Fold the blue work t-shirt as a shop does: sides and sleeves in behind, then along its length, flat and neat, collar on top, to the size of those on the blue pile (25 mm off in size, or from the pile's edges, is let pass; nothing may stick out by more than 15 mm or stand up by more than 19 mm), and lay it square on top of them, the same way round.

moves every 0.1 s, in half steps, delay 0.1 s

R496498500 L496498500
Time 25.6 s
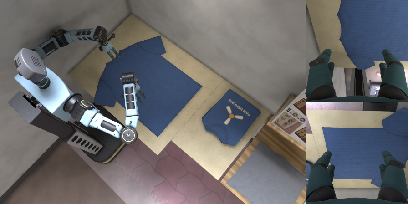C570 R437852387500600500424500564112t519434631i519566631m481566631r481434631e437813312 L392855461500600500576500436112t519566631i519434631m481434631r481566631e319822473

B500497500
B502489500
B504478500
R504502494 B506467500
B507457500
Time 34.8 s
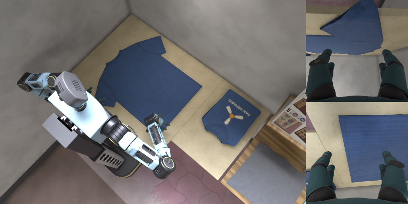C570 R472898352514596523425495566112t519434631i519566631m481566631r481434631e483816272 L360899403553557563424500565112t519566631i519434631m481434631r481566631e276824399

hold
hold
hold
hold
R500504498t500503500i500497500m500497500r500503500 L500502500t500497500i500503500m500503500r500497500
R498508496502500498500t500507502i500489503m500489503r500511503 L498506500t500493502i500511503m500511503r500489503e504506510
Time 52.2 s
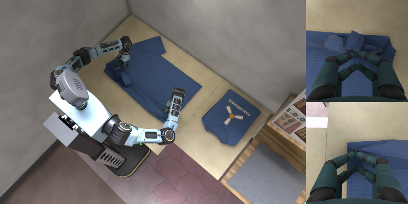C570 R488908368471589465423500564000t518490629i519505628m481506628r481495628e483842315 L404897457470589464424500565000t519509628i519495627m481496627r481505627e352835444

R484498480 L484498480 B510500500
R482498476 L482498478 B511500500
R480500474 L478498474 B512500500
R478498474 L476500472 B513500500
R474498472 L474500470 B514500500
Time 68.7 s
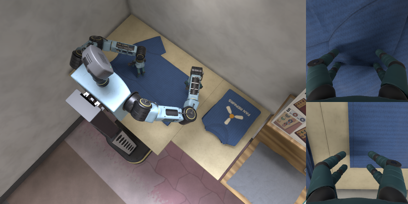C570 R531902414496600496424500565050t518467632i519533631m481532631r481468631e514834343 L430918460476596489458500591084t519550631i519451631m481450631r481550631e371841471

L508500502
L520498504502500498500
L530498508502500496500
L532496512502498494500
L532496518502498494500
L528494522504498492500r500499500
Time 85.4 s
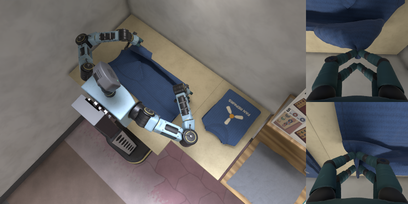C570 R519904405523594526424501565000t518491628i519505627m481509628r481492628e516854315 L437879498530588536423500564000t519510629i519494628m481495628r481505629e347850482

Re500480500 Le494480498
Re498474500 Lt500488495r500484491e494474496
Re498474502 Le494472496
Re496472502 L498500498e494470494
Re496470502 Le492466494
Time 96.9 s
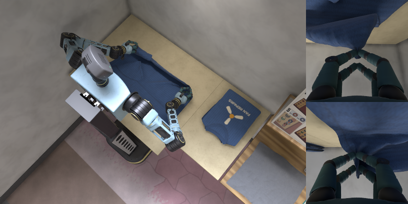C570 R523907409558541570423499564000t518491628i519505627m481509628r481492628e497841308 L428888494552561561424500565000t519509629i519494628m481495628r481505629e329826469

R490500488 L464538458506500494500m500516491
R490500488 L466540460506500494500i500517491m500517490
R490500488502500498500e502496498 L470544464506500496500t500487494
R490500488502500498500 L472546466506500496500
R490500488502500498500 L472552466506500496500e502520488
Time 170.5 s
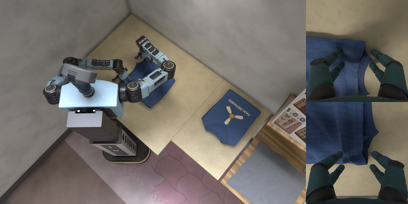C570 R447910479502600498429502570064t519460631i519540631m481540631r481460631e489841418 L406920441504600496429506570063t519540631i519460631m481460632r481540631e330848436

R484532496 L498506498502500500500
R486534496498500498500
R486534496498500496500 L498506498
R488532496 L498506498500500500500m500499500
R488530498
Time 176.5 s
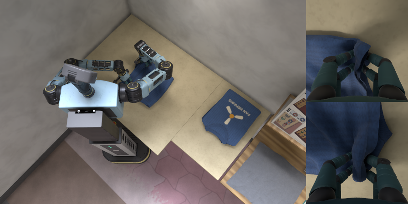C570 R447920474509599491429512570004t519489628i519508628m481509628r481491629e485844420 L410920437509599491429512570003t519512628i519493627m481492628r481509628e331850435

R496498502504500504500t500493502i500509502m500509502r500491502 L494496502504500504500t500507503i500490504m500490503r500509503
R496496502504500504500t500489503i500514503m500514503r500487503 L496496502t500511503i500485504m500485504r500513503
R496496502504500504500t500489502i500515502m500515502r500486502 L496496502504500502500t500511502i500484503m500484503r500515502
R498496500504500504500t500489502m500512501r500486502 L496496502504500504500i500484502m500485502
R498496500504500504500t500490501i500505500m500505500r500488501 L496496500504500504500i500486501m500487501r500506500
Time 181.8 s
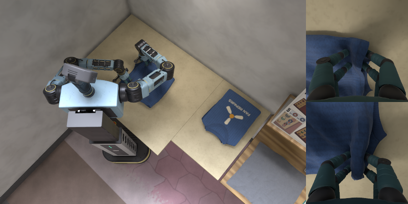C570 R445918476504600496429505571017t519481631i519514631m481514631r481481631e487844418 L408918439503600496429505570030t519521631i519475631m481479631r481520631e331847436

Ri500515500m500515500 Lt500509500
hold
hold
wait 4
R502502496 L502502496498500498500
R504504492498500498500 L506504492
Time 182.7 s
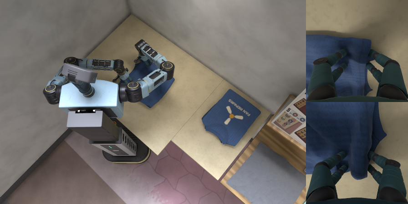C570 R445918476504600496429505571046t519469631i519531631m481531631r481469631e487844418 L408918439503600496429505570045t519531631i519470631m481469631r481531631e331847436

R506508490496500496500 L508508490496500496500
R506508490 L510508490
R504508492496498496500 L506508492496500496500
R502508494496498496500 L504508496498500496500
R500508496496500496500r500499500 L500508496496500494500i500499500
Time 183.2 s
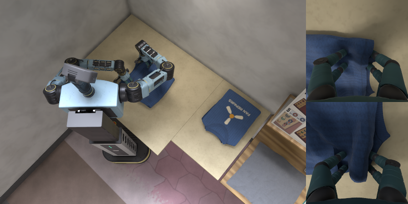C570 R447919475505600494429508570046t519469631i519531631m481531631r481470631e487844418 L409919438505600494429508570045t519531631i519470631m481469631r481531631e332849435

R500510498496500494500 L498510498496500494500
R500510498 L498510498
R500510498496500496500 L498510498496500496500i500498501
Rt500500501m500501500r500498501 Lm500500501
Li500498501r500501501
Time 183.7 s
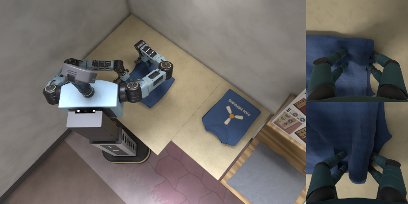C570 R447920475508599492429511570045t519469631i519530631m481530631r481470631e485844419 L410920438508599492429512570045t519531631i519470631m481469631r481531630e331850435

Ri500501501 Li500498501
hold
Ri500502501m500502501r500498500 Lm500499500r500501502
Rt500499500 Lt499500501
Rt500502500i500500501m500500501r500501500 Li500501500m500501499r500500501
R502510496498500496500 Lt500493499i500511498m500512498r500490499
R504510494t500501499 L502510496496500498500t500486497i500522494m500523494r500479495
Rt500511497i500484496m500484496r500516496 L504510494t500476492i500534486m500534486r500467487
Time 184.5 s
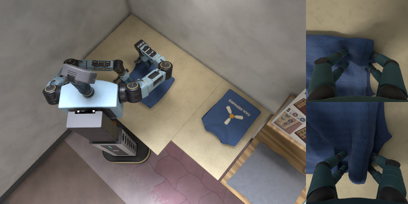C570 R446920475509599491429512570044t519470632i519530631m481530631r481470631e485845420 L409920438509599492429512570039t518528631i519473631m481473631r481527630e330850435

R506512492496500496500t500521493i500469489m500469489r500530489 Lt500478492i500532486m500532486r500469487
Rt500531488i500456478m500456477r500543478 L502504498498500498500t500488497i500517494m500517494r500484495
R502506494t500526489i500465481m500464480r500537480 L502502496498500498500t500495500i500508499m500510498r500491499
R500504496498500498500t500515495i500481491m500479490r500524489 Lt500499501i500503501m500504500r500496500
R502504496498500498500t500511497i500486495m500485494r500520492 L502504496498500498500t500505502i500494503m500495502r500505502
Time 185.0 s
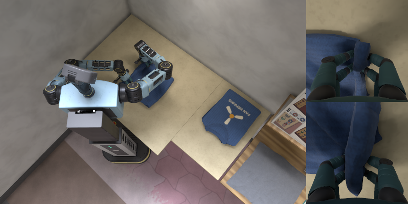C570 R447921474510599490430515569006t519486626i519508625m481509625r481487626e485845420 L410921437511599490430515569007t518514628i519491627m481490627r481511627e330851434

R504504496498500496500t500506499i500492498m500491497r500513496 L502506494498500498500t500509503i500487504m500488504r500511503
R504506496498500496500t500498502i500503503m500502502r500501501 L502506494496500496500t500507503i500487504r500510503
R504506494496500496500t500492503i500512504m500511504r500492503 L502506494t500506502i500487504m500488503r500510503
Rt500493503i500511504m500510504r500493503 L502508494496500496500t500504502i500495503m500496502r500505503
R504506494496500498500t500493503i500510503m500509503r500492503 Lt500498500i500506499m500507499r500496500
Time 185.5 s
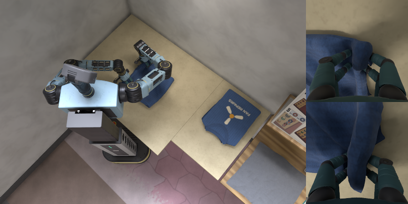C570 R448921473513598488430518569015t518484629i519514629m481515629r481485629e484845420 L411920436513598488430517569023t518520630i519480630m481479631r481518629e330851434

R504506496496500496500i500506502m500505502r500495502 L502508494496500496500t500490497i500518494m500519494r500486495
R504508496t500506498i500490497m500490497r500511497 L502510494496500496500t500480491i500531484m500532484r500472486
R504508496496500496500t500517493i500476489m500476489r500526488 L502508496496500496500t500478489i500533480m500533480r500469482
Rt500523490i500468483m500468483r500534482 Lt500487495i500521489m500522489r500480490
Rt500517493i500477488m500476487r500527486 L500504498498500498500t500494499i500513495m500514494r500488495
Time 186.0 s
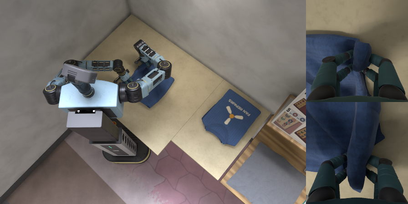C570 R449921472515598485430521569007t518486628i519509627m481509627r481486629e483845421 L412921436515598485431521569005t518511627i519491627m481490628r481509627e329852434

Rt500510497i500486494m500485494r500519492 Lt500497500i500508498m500509497r500493498
Rt500506498i500491497m500491497r500514495 Lt500499501i500505500m500505499r500496500
Rt500504500i500495499m500495499r500510498 Lt500500501i500502500m500503500r500498501
R502506498t500502500i500498500m500498500r500507498 Lt500501501i500501500m500501500r500500501
Rt500501500i500500501m500500501r500505499 Li500500501r500500501
Rt500503500i500496499m500496499r500508498 Lm500501500r500501501
Lt500501501i500498501m500499501r500502501
Rt500508497i500488495m500488495r500515494 Li500499501m500500501r500501501
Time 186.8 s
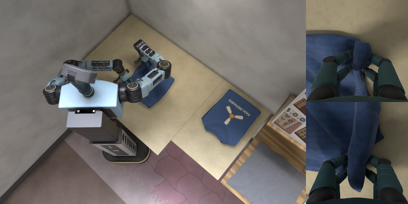C570 R449921472515598485430522568008t518486630i519510629m481510629r481486630e483845421 L412921436516598485431522569009t518514630i519489630m481488630r481511629e329852434

Rt500516493i500477488m500477488r500526487 Lt500494498i500511496m500512496r500489496
Rt500518492i500475486m500475486r500529485 Lt500487494i500522489m500522489r500479490
Rt500516493i500477487m500477487r500527486 Lt500485493i500523488m500523487r500478488
Rt500522488i500469479m500470479r500535478 Lt500481491i500530482m500530481r500471482
Rt500527484i500463472m500464472r500541470 Lt500475485i500537472m500538471r500464472
Ri500463471m500464471r500541469 Lt500474484i500538470m500539469r500462470
Rt500527483i500463470 Li500538469
hold
L498508500
R500508498
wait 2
R500508498500500500500
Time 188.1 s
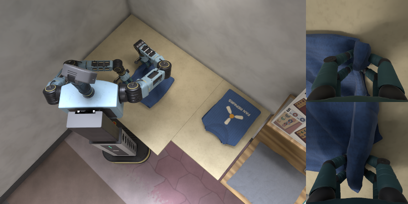C570 R449921472515598485431522569005t518488629i519508628m481507628r481488630e483845421 L412921435516597484431522568004t518511629i519491629m481490630r481509629e329852434

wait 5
R500498500502500502500 L498498498502500502500
R500490500 L500490498504500504500
R500482500504500504500 L502482496e508484508
R500476498504500504500 L502476496504500506500
R500472496504500504500 L502472494504502504500
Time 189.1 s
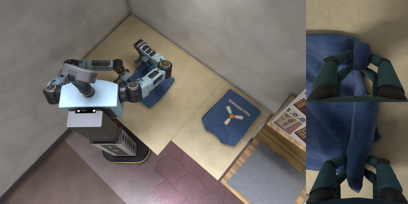C570 R449919473514598486430520569005t518488629i519508628m481507628r481488629e484844421 L412919435515598486430520569004t518511629i519491629m481490630r481509629e329851434

R500470496504500504500m500464471 L500470496506500504500
R500470496504500504500 L500470496506500504500
R502470496504500504500 L500472496504500504500
R502470496504500504500 L500472496504500506500
R500470498504500504500 L500472496
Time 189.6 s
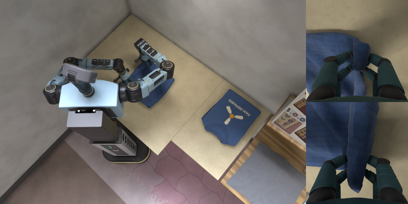C570 R449914472512599489430516569004t518488629i519508629m481507628r481488629e487842419 L413914435512599489430516569004t518511629i519491629m481490629r481509629e331848436

R500470498504500504500 L500470496504502504500
R500470498504500504500e514482494 L500472496504502504500
R500472496504500504500 L500472496504502504500
R502472496504502504500 L500472496504500506500
R500472496504500504500 L500472496504500506500
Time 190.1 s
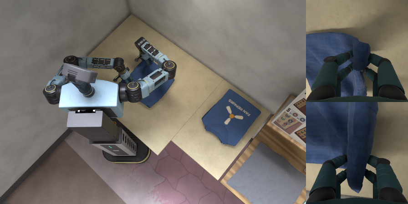C570 R450908472509599491429512570004t518488629i519508629m481508628r481489629e490839417 L413908435509599491430512570004t518511629i519491629m481490629r481509629e332845437

R500472496504500504500 L500472496504500504500
R500478496 L500480496504500502500
R500486498502500502500 L500488498
R498494498
hold
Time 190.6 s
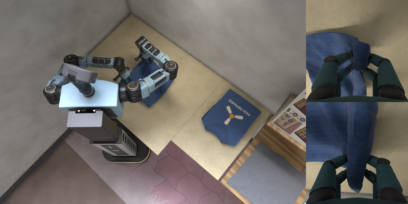C570 R450904472506600494429509570004t518488629i519508629m481508628r481489629e492837415 L413904434506600494429509570004t518511629i519491629m481490629r481509629e333843438

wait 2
R498494498 L498494498
R498482498e498484502 L498484498e502482502
R500464498e498468502 L498466498e502464502
R500446498e500452502 L498448498e502448502
R498434498e500444502 L498434496e500442502
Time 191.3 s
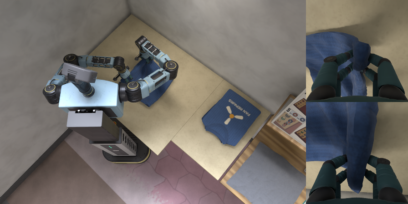C570 R450902472506600494429509570004t518488629i519508629m481508628r481489629e493835415 L413902435506600494429509570004t518511629i519491629m481490629r481509629e334841438

R498436498e498444502 L498436498e500442500
R498438498e498442502 L496438498e500442500
R498440498e498442502 L496440498e502442500
R498442498e498442502 L498442498e502442500
R498442498e498444502 L498444498e502444500
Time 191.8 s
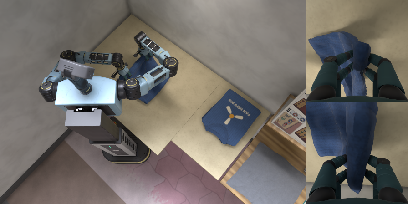C570 R450890472506600494429509570004t518488629i519508629m481508628r481489629e493824415 L413890434506600494429509570004t518511629i519491629m481490629r481509629e333829438

R498452498e496448502 L498452498e502448498
R498468498e496462502 L498468498e502460498
hold
hold
hold
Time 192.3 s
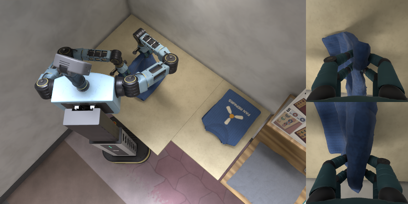C570 R450882472506600494429509570004t518488629i519508629m481508628r481489629e493815415 L413882434506600494429509570004t518511629i519491629m481490629r481509629e334820438

hold
hold
R504482494502502502500 L500484494502500502500
R508470490504502504500 L504472492504500504500
R512458488506502506500 L508460488506502506500
R512456488506500506500 L510458488508502508500r500462469
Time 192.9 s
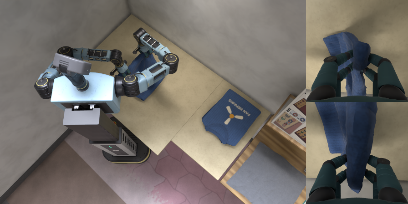C570 R450880471505600495429508570004t518488629i519508629m481508628r481489629e494814414 L414880434506600494429508570004t518511629i519491629m481490629r481509629e334819438

R512456488506500506500 L512456486508500508500
R510456488506500506500 L510458488508500508500
R510456490506500506500 L510458488506500506500
R508456490506500506500 L508458490506500506500
R508458490506500506500 L508458490506500508500m500539469
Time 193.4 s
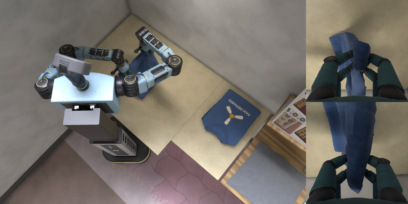C570 R453872470501600499429501571004t518488629i519508629m481508628r481489629e498811409 L416872432501600499429501570004t518511629i519491629m481490629r481509629e339815438

R508458490506500508500 L506458490508500508500
R506458492506500508500 L506460492508500508500
R504458494508500508500 L504460492508500508500
R502460494508500508500 L502460494508500508500
R500460496508500508500 L500460496508502508500
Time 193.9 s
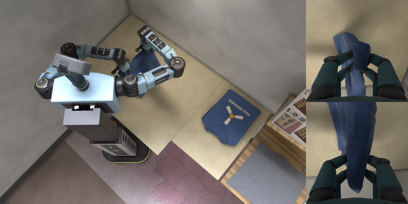C570 R455864468496600504429495571004t518488629i519508629m481508629r481489629e502807405 L418864431496600504429494570004t518511629i519491629m481491629r481509629e344810438

R500460496508500508500 L498460496508502508500
R500460496508500508500 L498460496508502508500
R500460496508502508500 L498460496510502510500e520464498
R500460494510502510500 L498460498510502510500e520458498
R500460494510504510500 L498462498510502510500e518452498
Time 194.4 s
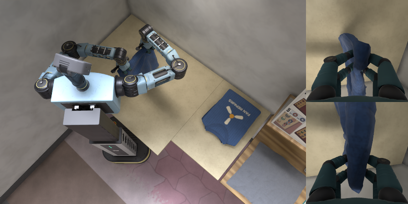C570 R455857468491599509430487570004t518488628i519508629m481508629r481489629e504805401 L418857431491599509430487570004t518511629i519492629m481491629r481509629e347806438

R502460494510504510500 L498462498510502510500e520452496
R502462494510504510500t501526485 L496464498510504510500e516452496
R502464494510504510500 L496464498510504510500e518458492
R502466494508504508500 L494466500510504510500e518456492
R502468494508504508500m500463470 L494468500510504510500e514456492
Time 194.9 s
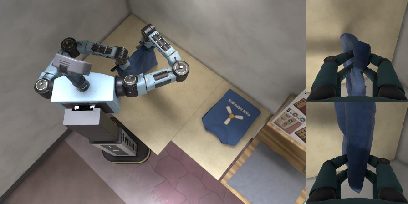C570 R455850467485597516433478571004t518489628i519509629m481508629r481489629e507802395 L418850431485597516433478570004t518511629i519492628m481491629r481509629e351796437

R502470494508504508500 L494472500510506508500e514460492
R500474494508506508500 L494474502508506508500i500537470e512464492
R500476494510508508500 L490476506508508508500e510462492
R498476496510510508500 L488476510508510508500e502462494
R498476496510512508500 L482478514510514508500e498464496
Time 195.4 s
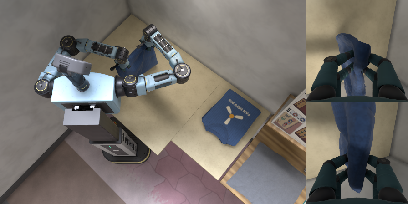C570 R456844467480595522437470571004t518489628i519509629m481508629r481490629e508799391 L417844432480595523437469571003t518511629i519492628m481491629r481510629e353788436

R494476498508516508500 L478478518510516508500e490462498
R494478500508518508500 L474480522510516508500e484456498
R490480500508520508500 L470480526510518508500e478458500
R490480502510520506500 L468480530508520506500
R488482502510522506500 L466482532508522506500
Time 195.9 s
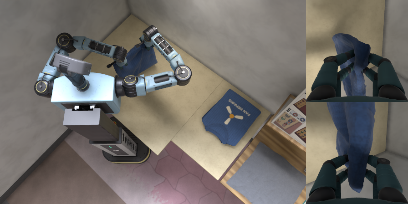C570 R455840467478593530446463575004t518489628i519509629m481509629r481490629e509797387 L413840436478592531446462575003t518511629i519492628m481491629r481510629e351780436

R486482502510522506500 L464484536508522506500
R484484502508522506500 L462486536510522506500
R482486502508522506500 L462486536508522506500
R482488502508522504500 L464488536508522506500
R480490500508522504500 L464492536508522504500
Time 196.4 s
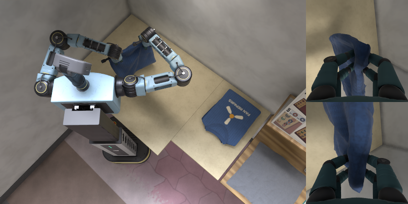C570 R453837468479590539459456580004t518489628i519509629m481508629r481490629e509796386 L407837444480590539458456580003t518511629i519492628m481491629r481509629e343777438

R480492500506520502500 L464494534508520504500
R478494500506520502500 L464494534506520502500
R476496500506520502500 L464496534506518502500
R474496502506520502500 L462496534506520502500
R472498502504520502500 L460496534506520502500
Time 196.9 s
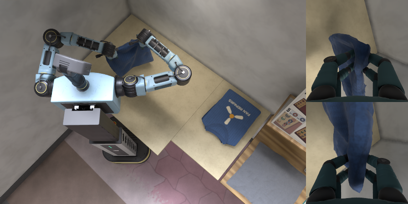C570 R450836469484588545471452583004t518489628i519509629m481508629r481491629e509797388 L400836451484588545471452583003t518511629i519492628m481491629r481509629e335775439

R470498502504520502500 L460496534504520502500
R468498502504520500500 L458498536504520502500
R464496502504520500500 L456498536504520502500
R462496502504520500500 L454498538504520502500
R462496502504520500500 L454498536504520502500
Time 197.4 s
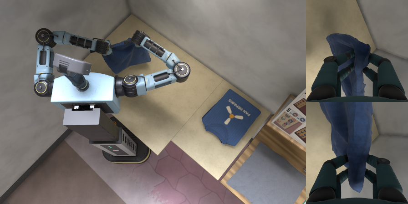C570 R444836470489586549482449584004t518489628i519509629m481508629r481491629e507800394 L393836459489586550482449584003t519511629i519492628m481491629r481509629e324774440

R460496502504520500500 L454498538504520500500
R458496502504520500500e475514554 L454498538504520500500
R458498502504520500500e477510552 L456498538504518500500
R468498500 L466498526502514500500
R482498500502510500500
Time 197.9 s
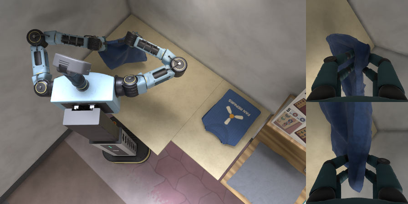C570 R437835471496585552494448585004t518489628i519509629m481508629r481491629e503803403 L385835467496585553494447585003t519511629i519492628m481491629r481509629e311775439

L490498504
hold
L498498498
hold
hold
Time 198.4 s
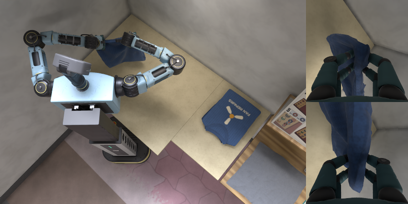C570 R435835471498585553497447585004t518489628i519509629m481508629r481491629e502803406 L382835469498585553497447585003t519511629i519492628m481491629r481509629e308775438

hold
hold
L496498496
hold
hold
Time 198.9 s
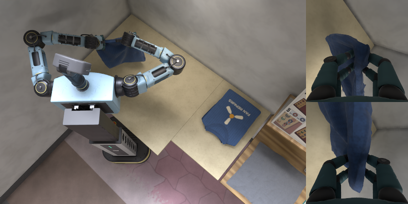C570 R435835471498585553497447585004t518489628i519509629m481508629r481491629e502803406 L382835469498585553497447585003t519511629i519492628m481491629r481509629e308775438

hold
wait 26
B499499499
B497494495
R498498496 B493488489
B488481482
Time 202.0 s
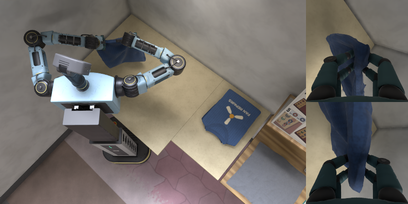C570 R436835471499585553498447585004t518489628i519509629m481508629r481490629e503803405 L384836469499585553497447585003t519511629i519492628m481491629r481509629e309775438

R508498494500500502500 B484474476
B480467470
R506498494 B476461465
B472457460
B470452456
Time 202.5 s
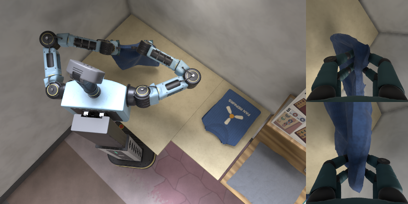C570 R465835453504585553507447585004t518489628i519509629m481508629r481490629e521803384 L412835457504585553506447585003t519511629i519492628m481491629r481509629e331775435

B467448452
B464445448
B462443446
B461440444
B460439443
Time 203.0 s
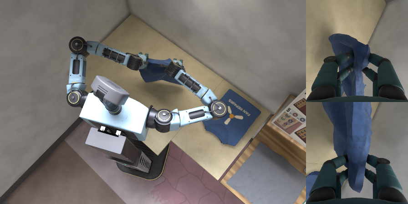C570 R509835416513585551522447582004t518489628i519509629m481508629r481491629e551803339 L458835430514585551522447582003t519511629i519492628m481491629r481509629e373775424

B460439442
B460439443
B461440444
B462442446
B464445448
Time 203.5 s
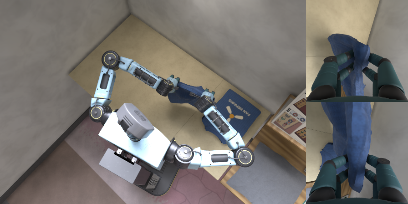C570 R550835366524585547539447575003t518489628i519509629m481508629r481491629e574803282 L503835389524585547538447576003t519511629i519492628m481491629r481509629e418775401

B467448451
B470452455
R496498502 B473457460
B476462465
B479467470
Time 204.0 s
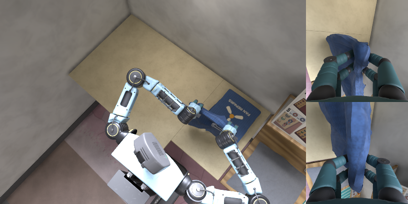C570 R574835320531585543551447568003t518489628i519508629m481508629r481491629e584803232 L531835351532585543551447568003t519511629i519492628m481491629r481509629e451775376

B484473476
B488480482
L496500504 B492487488
hold
B505499499
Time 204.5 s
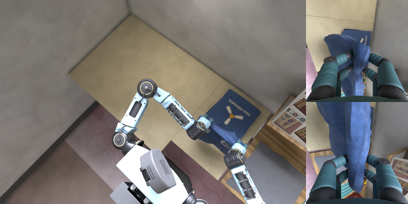C570 R582835299534585540556447564003t518489628i519508629m481508629r481491629e586803207 L542835333535585540555447564003t519511629i519492628m481492629r481509629e465775362

B516501500
B529500500
B539500500
B545500500
B546500500
